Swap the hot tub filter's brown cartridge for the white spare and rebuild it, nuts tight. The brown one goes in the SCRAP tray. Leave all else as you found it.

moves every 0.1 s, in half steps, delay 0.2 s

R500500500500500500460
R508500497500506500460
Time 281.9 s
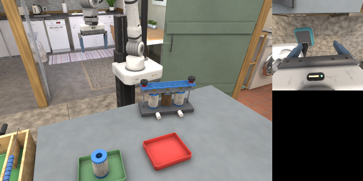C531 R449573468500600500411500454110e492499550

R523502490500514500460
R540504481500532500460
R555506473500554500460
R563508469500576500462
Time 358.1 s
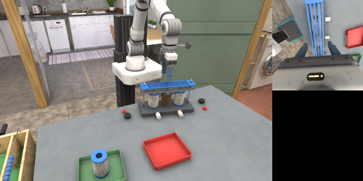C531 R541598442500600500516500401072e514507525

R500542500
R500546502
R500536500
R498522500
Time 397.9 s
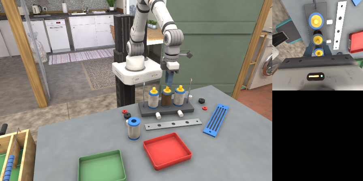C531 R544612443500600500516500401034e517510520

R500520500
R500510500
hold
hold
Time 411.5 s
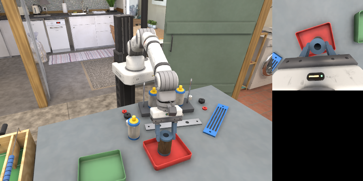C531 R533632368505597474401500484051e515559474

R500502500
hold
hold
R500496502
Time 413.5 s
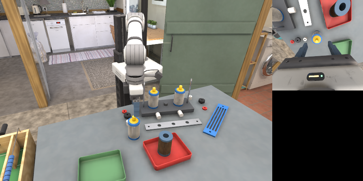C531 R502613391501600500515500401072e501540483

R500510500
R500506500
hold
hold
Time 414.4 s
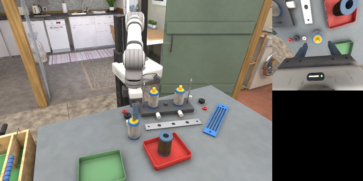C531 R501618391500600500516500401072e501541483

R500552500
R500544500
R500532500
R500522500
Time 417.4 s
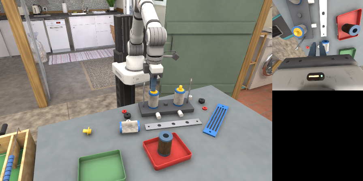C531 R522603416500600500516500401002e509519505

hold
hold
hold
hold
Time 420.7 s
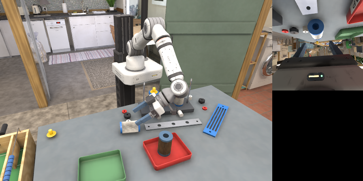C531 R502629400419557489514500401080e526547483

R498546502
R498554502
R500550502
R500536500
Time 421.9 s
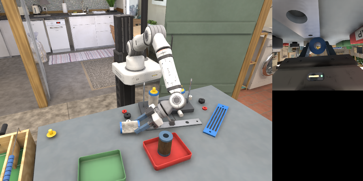C531 R502645400419557489514500401052e527556478

R500480502500500498490
R498468500501500494490
R494464499502500482500
R490468497505500468500
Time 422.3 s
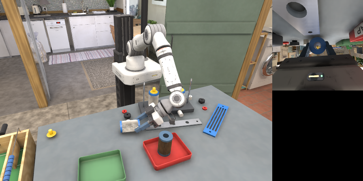C531 R502642400420559489514500401051e526553480

R486474495505500460500
R486480495506500458500
R488484495506500456500
R490484495506500456500
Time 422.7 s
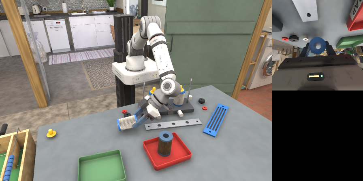C531 R499636399439578491514500401051e518543483

R490486495506500456500
R490488495506500454500
R490488495506500454500
R490488497506500456500
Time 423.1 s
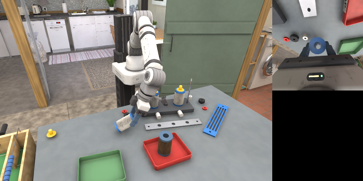C531 R497633398468595495514500401051e508538485

R492488497506500456500
R492486495508500457500
R490484495508500457500
R490484495506500456500
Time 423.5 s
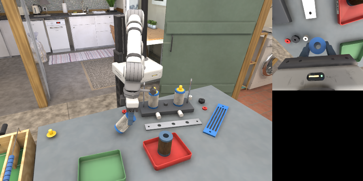C531 R495630397500600500514500401051e498539484

R488484495506500456500
R484484495506500456500
R481486490506500456500
R479492490506500456500
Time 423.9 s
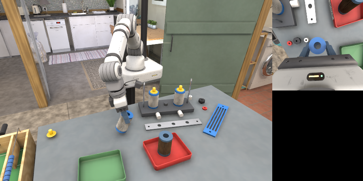C531 R493626396532595504514500401051e487545482

R483512492505500464500
R488530497504500476500
R496534500501500488500
R500528500
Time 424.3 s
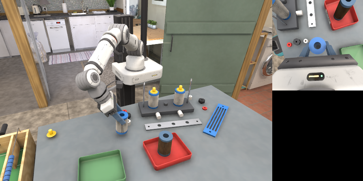C531 R489629394555583508514500401051e478556477

R500518500
R500508500
hold
R500500502
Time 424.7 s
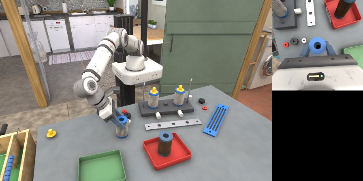C531 R489633394557582508514500401051e478558476

hold
hold
R500500500502500500520
hold
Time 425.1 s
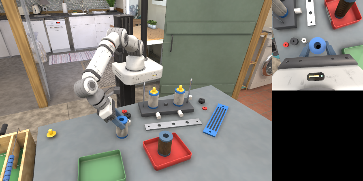C531 R489633394556582507514499401051e478558476

hold
hold
hold
R500500500
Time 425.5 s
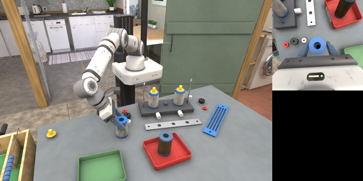C531 R489633394556582508514500401070e478559476

R500490500
R500470500
R494454499498504500500
R482450500498510500500
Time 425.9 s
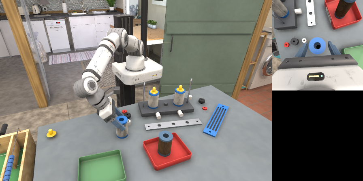C531 R489630394556582508514500401071e478558476

R458458498500524504500
R426470496501544506500
R404486496501564508462
R390496495503580510500
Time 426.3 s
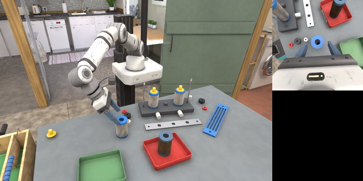C531 R480622393555584497495500400071e474550481

R386502494505592512500
R384508494507598515500
R382510496509600513500
R380510498511602511500
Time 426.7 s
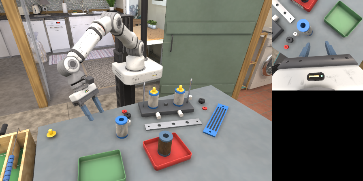C531 R455622392536588469434501425044e469539491

R380510500513598507500
R383512502512588505500
R385514502510572503500
R387518504508552503500
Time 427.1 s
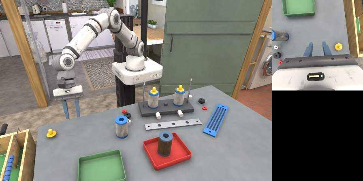C531 R430624392506593462401501486033e465539493

R403524504506532503500
R430528502502514502500
R458528500500504500500
R482522500
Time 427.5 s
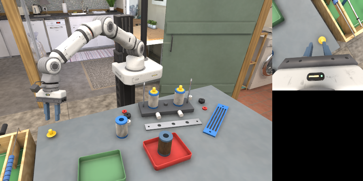C531 R409629392496594466401500513033e457549490

R496516500
R502508500
R502504500
hold
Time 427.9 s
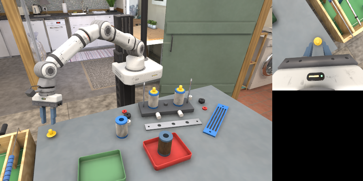C531 R407633392496594466401500514033e455551489

R500500500
hold
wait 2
R500516496
R499532490
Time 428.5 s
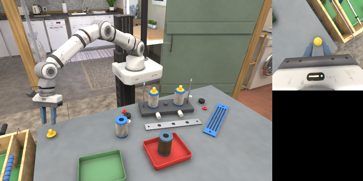C531 R407633392496594466401500514033e455551489

R497544488
R499544492
R500536496
R500524498
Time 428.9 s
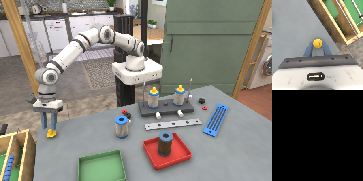C531 R407641390496594466401500514033e454557487

R500512500
hold
hold
R500498500500500500466
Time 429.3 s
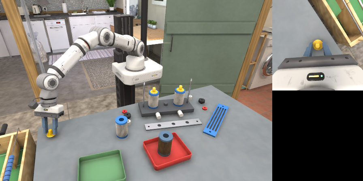C531 R407645390496594466401500514033e454559486

hold
hold
R500500500
hold
hold
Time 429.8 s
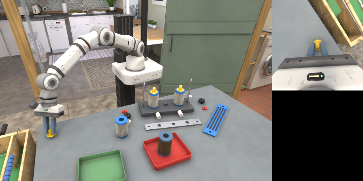C531 R407645390496594466401500514015e454559486

R500498500
R502482500
R510462501
R538446501
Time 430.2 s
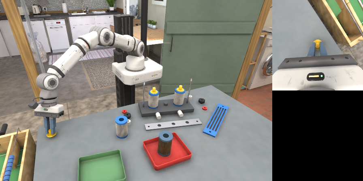C531 R407643390496594466401500514014e454558486

R566442502
R586444503
R596452504
R602458503
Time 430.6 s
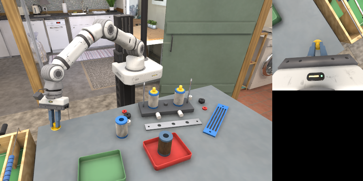C531 R419631390495594466401500514014e462546489

R604462503
R604464503
R604464505
R604464503
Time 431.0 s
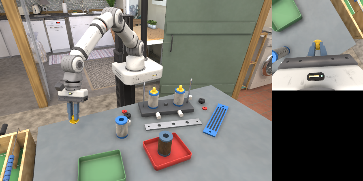C531 R442623391495594466401500514014e474534493

R604464503
R602466503
R602466503
R600468503
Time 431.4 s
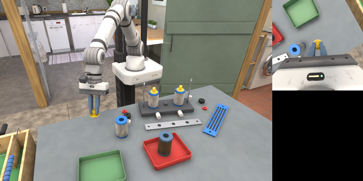C531 R464615392495594466401500514014e486526497

R594472502500500500500
R572484502
R548496502
R524508500
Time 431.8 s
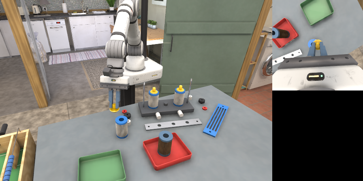C531 R484610392495594466401500514014e495522500

R508512501
R500512500
R498506500
hold
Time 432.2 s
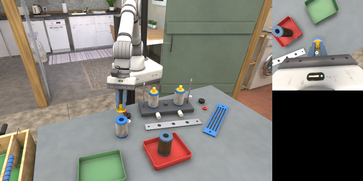C531 R487612393496594466401500514014e496523499

hold
hold
R500512500
R500526500
R500538500
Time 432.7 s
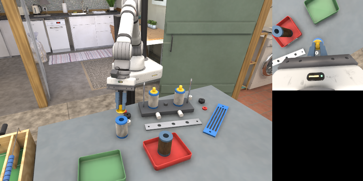C531 R487613393496594466401500514014e496523499

R500540500
R500532500
R500520500
R500514502
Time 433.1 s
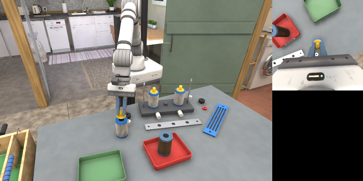C531 R487621392496594466401500514014e496525496

R500514502
hold
hold
hold
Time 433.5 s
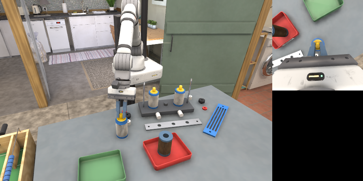C531 R487624393496594466401500514014e496526496

hold
hold
R500504500
R500508500500500500519
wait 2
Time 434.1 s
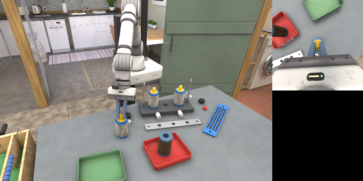C531 R487625393496594466401500514014e496526495

hold
hold
hold
R498496500
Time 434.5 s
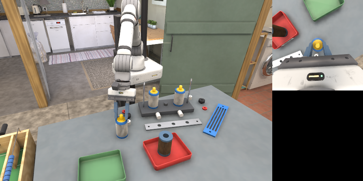C531 R487625393496594466401500514033e496527495

R498480500
R500462500500496500500
R504456502506474501500
R504460502510448501500
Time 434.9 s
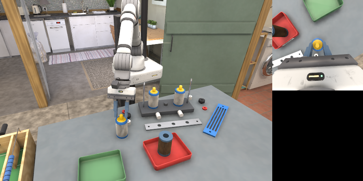C531 R487621392496594466401500513033e495525497

R504472502514424501500
R506482504518408504538
R504488504517402508500
R502490504515402509500
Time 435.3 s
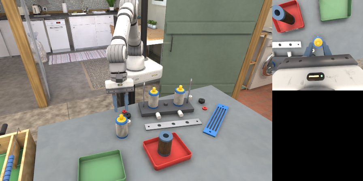C531 R488614393509597477408500461033e493527495

R499490506513402513500
R498492504511402515500
R498494500509408517500
R496500498505416516500
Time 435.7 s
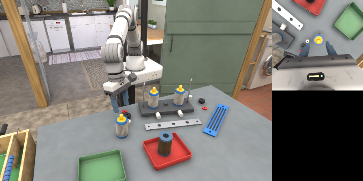C531 R488612394510599495458500409065e492535488

R496506498501428512500
R496510500501444510500
R498514500499468506500
R500516500
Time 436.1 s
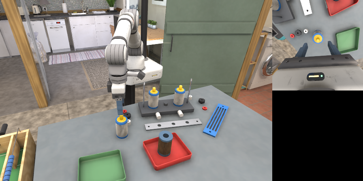C531 R487613394501600500512500401071e494538485

R500510500
R500504500
R500502500
hold
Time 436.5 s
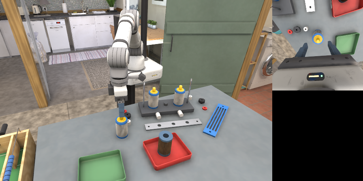C531 R487615394500600500516500401071e494538485

hold
hold
R500514500
R500528500
R500546500
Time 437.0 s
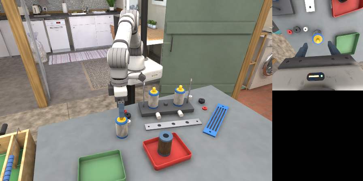C531 R487616394500600500516500401071e494538485

R500554500
R500552498
R500546500
R500534500
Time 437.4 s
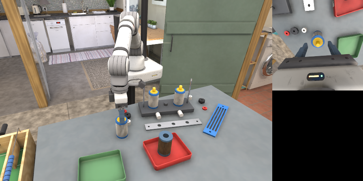C531 R487626394500600500516500401071e494541483

R500520500
R500510500
hold
hold
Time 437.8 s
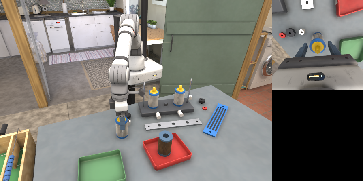C531 R487633394500600500516500401071e494543482

R500500502500500500460
R500500500500500500460
R500498500500500500460
R500498500500500500460
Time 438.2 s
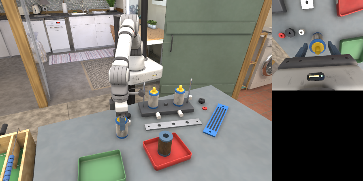C531 R487633394500600500516500401062e494543482

R500500500500500500460
R500500500500500500490
R500490502500500500490
R500472502500500500490
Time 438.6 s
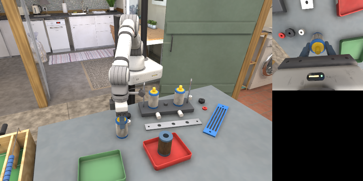C531 R487633393500600500516500401051e494543482

R504446504
R511420511
R526408522
R539412535
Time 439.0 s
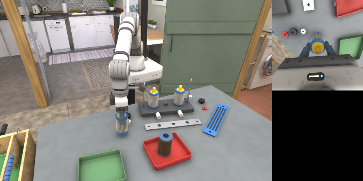C531 R489622395500600500516500401051e495539485

R552422545
R562432551
R569444560
R573454564
